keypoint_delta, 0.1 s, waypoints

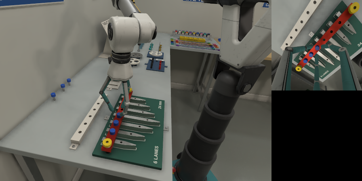R -41 392 474, -3 100 1, 100 3 0, 37, tips 0 -24 200, 22 12 200, -22 13 200. Base. Camera 473, 4 54 84, 100 -7 0

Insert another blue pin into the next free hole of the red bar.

R441477527502498511487500491t500503500i497499499m504499499 B500499500
